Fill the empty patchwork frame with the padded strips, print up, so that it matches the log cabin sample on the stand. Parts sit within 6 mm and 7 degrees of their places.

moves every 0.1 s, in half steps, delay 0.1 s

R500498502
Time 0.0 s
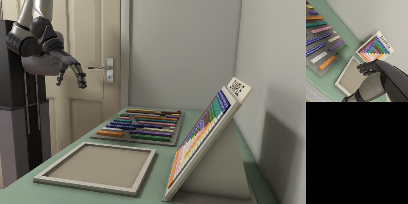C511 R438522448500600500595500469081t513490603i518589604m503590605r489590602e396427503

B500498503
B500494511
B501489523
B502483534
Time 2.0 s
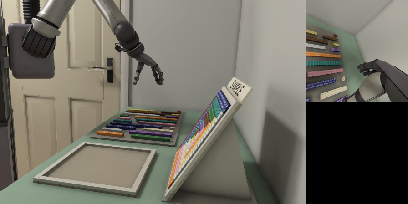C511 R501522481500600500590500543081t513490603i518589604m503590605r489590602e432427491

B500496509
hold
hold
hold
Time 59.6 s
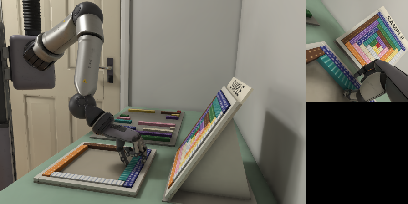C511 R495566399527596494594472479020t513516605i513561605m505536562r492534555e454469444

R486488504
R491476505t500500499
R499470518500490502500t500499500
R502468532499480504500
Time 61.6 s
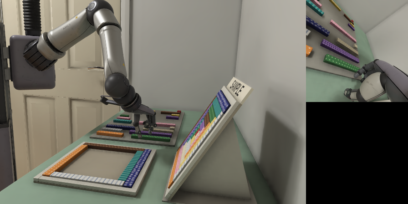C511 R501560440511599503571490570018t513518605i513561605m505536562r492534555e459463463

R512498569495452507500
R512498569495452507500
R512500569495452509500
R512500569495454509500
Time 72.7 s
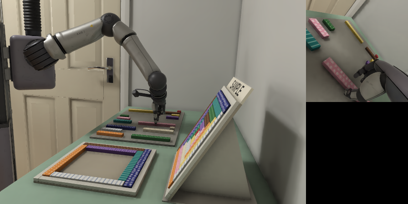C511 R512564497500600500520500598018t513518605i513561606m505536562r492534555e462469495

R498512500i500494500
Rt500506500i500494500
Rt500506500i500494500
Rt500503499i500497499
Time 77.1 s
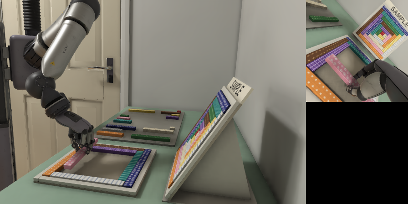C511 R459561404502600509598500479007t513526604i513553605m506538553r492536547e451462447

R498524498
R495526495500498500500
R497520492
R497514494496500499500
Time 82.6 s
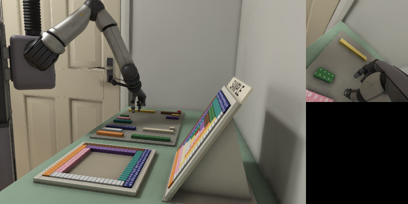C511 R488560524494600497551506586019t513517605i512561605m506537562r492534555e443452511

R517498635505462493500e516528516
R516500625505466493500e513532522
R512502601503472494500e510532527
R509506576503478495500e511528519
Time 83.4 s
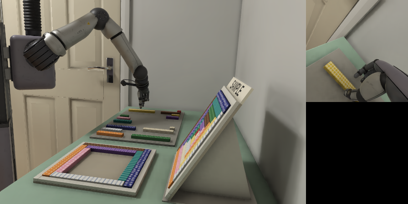C511 R493561556500600500521500598019t513517605i512561605m506537562r492534555e446460516

R498498500500500500500
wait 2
R498512502
R496526503
R496532503
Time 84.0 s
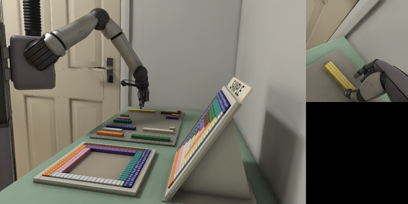C511 R493562557500600500521500598019t513517605i512561605m506537562r492534555e447461516

R498528500t500505500i500496500
R498518500t500506500
R498510500t500506500i500496500
R498506500t500505500i500496500
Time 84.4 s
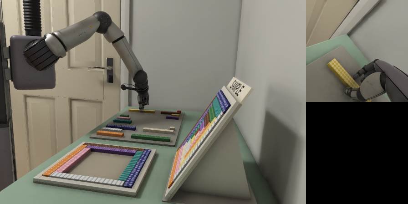C511 R493566557500600500521500598013t513522605i513558605m506537562r492534555e449464516

Rt500505500i500496500
Rt500505500i500496500
R498498500t500506499i501495500
R498484500t500504498i500497499
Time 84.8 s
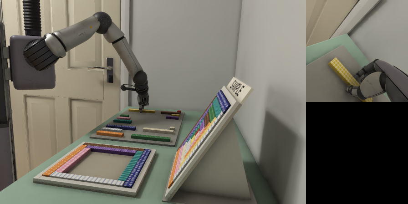C511 R493567557500600500521500598008t513525605i513555605m506537562r492534555e449464516

R499470494t500508497i501493498m500500498r500500498
R495458466t501509497i501491497m500500497
R489458435r500500497
R484468401500500498500m500500497
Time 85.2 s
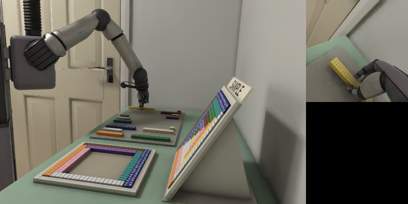C511 R493563554500600500521500598006t513527604i513554605m506537560r492534554e448462516

R483482379r500500498
R481492367m500500497r500500498e512464426
R481496363500498498500e513470421
R479498364m500500497r500500498e513476423
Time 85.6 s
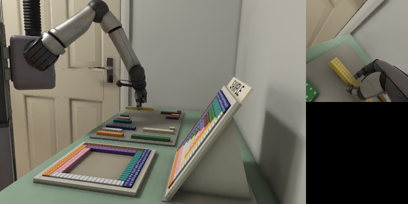C511 R490560534501600500522500598006t513526604i513554605m506537557r492534551e448454506

R479498364500500498500e510480426
R479500364498500498500m500500498r500500498e510484428
R479500364498500498500e508488430
R479500364498500498500m500501498r500501498
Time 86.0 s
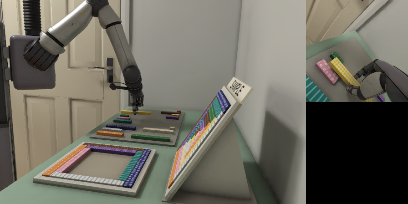C511 R487559512503600500521500598006t513526604i513554605m506537554r492534549e450451493

R479500362
R480500361498500498500
R481500363
R481500363500500498500r500501499
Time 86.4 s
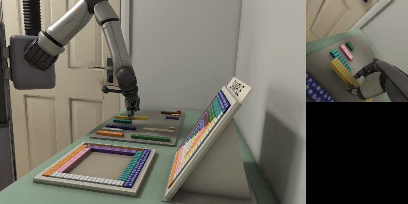C511 R484560489504600499521500598007t513526604i513554605m506538553r492535547e451450482

R479500364500500498500
R479500362e504516431
R480498361498500498500e504518431
R480498361498500498500
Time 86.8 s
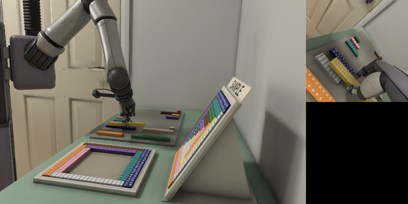C511 R482560466506600500521499598007t513526604i513554605m506538553r492536547e452452471

R480498361497500496500
R479500364
R479500364
R479500362498500498500e498540426
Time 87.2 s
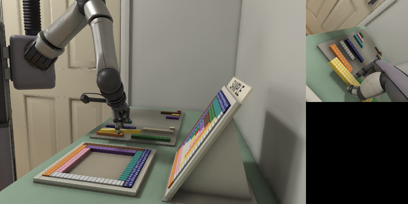C511 R479559446507600499521499598007t513526604i513554605m506538553r492536547e453456460

R480500361e493544422
R480500361
R481500363498502498500
R479500364
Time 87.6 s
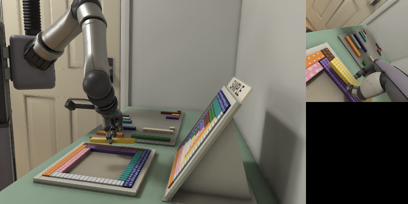C511 R476560420508600499521499598007t513526604i513554605m506538553r492536547e452463448

R481500365497500496500
R480500374
R482502389
R486506415
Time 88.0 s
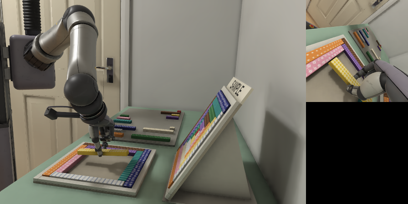C511 R473560399510600498521500598007t513526604i513554605m506538553r492536547e449474436

R492508441500502498500
R495508466
hold
hold
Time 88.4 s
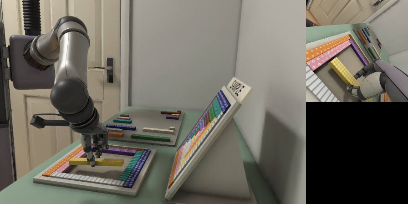C511 R471561389510599498522499598007t513526604i513554605m506538553r492536547e446482428

hold
R498498502
hold
R500504502
R500516500498498500500
R498522500
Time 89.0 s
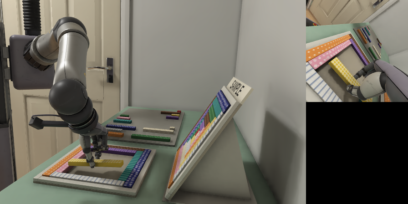C511 R471561388510599498522500598007t513526604i513554605m506538553r492536547e445483427

R492522501
R492516503500498502500
R494512503501500508500
R498512502502500514500
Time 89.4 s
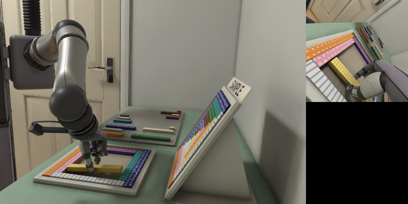C511 R471565388510599498521500598007t513526604i513554605m506538553r492536547e445485427

R500510502504500518500
R500508502502500516500t500504499i501496499
R498502502495500511500t501500500i500499500
R501498504485500506500t500498500i500501500e512478516
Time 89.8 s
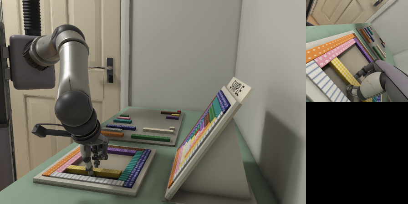C511 R470567388502600500521500598007t513526604i513554605m506538553r492536547e445489425

R501492508473500506500t500497500i500503500
R499490506465500507500t500496500i500504500
R498488502461500508500t500494500i500506500m500499502r500499502
R497490492467500507500i500503500m500499506r500499504
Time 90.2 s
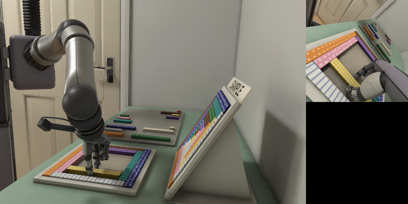C511 R470567388498599488521512597012t513523604i513557605m506538553r492536547e448483430

R495492478478500505500t500496500i500502500m500498506r500498505
R494496471m499499506r500499505
R492498469m499500504r500500505
R493500477
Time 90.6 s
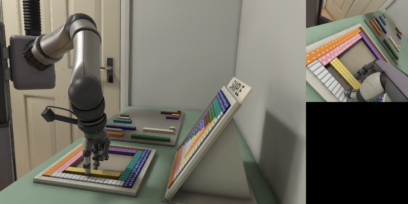C511 R470566385495596473520527594018t513518604i513561605m506536559r492534552e451480434

R496500486r500500502
R497500492m500500501
hold
hold
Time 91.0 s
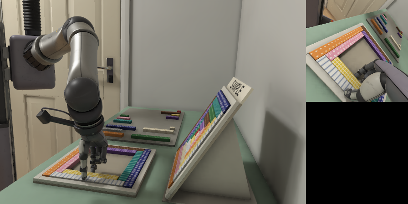C511 R469566382494596473520527594019t513518604i513562605m505536561r492534555e450482432

Ri500498500
hold
Ri500497500
R500500502
R501500510
R502496516i500496499e501488504
R502486516
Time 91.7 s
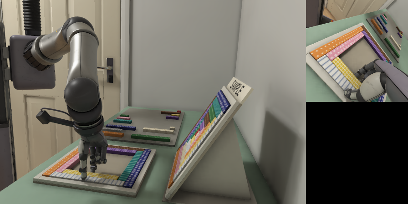C511 R469566382494596473520527594019t513518604i512562606m505536562r492534555e450482432

R502474514i500499500
R512466531502500500500i500501500
R526464555506500499500
R542472585510500499500i500501500
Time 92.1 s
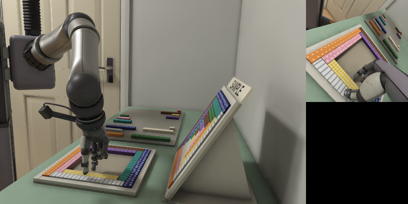C511 R470563384495596473520527594018t513517604i513560605m505536562r492534555e450478434

R554482608512500496500
R561490621514500496500e520464554
R564494626514500498500e517468550
R565496628516500498500
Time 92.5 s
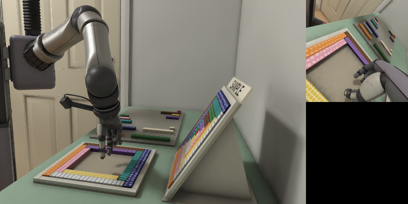C511 R478560400496598479521522595018t513517604i513561605m505536562r492534555e454472443

R565498628516500498500
R565498628516500498500
R565498628516500498500
R565498628516498496500e514490542
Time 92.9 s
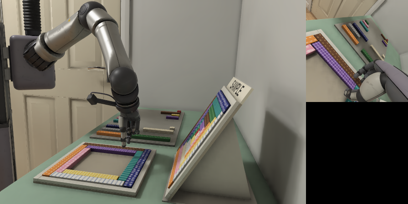C511 R489560421497599487521513597018t513517604i513561605m505536562r492534555e457467452

R562498627516500496500e512494539
R559500619514500496500e511498535
R551502606512500498500
R540504581510500499500
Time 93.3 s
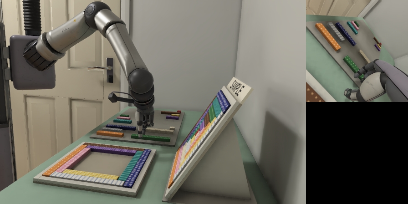C511 R500560441499600495521505598018t513517604i513561605m505536562r492534555e459466459

R528506559
R515506534504500497500
hold
R501500506
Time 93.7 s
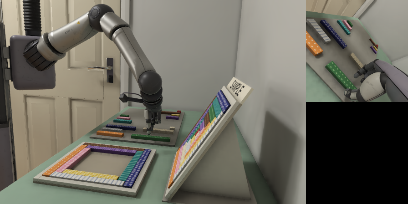C511 R505561453499600499521501598018t513517604i513561605m505536562r492534555e461467463

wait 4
R498498500
R496498501
hold
hold
R498498500
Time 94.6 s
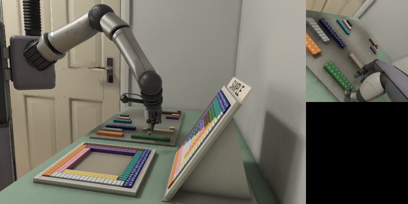C511 R506561453500600500520500598018t513517604i513561605m505536562r492534555e461467463

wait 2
R498512500
R496526501500502500500
R498532502
R498528502t500504500i500496500
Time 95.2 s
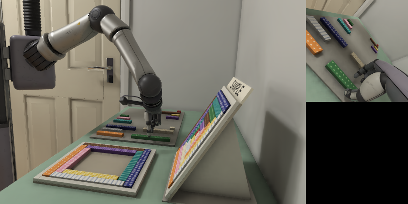C511 R505564453500600500521500598018t513517604i513561605m505536562r492534555e461468462

R498518502t500505500
R498510500t500505500i500496500
R498504500t500504500i500496500
Rt500504500i500496500
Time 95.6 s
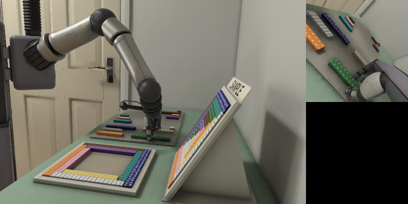C511 R505567453500600500521500598012t513522604i513557605m505536562r492534555e462471462

Rt500504500i500495500
R498498500t500504500i500495500
R498484500500502500500t500501500i500498500
R497470496500504500500t500504499i501495499
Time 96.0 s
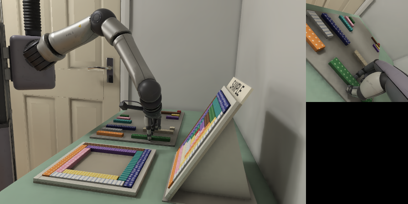C511 R505567453500600500521500598008t513525605i513555606m505536562r492534555e462471461

R492460485500514500500t500509497i501491497m500500498r500500498
R484462472498526498500m500500497e478464489
R480472458498538498500t501510497i501490497r500500497e475464481
R477482449498546498500m500500497e475468477
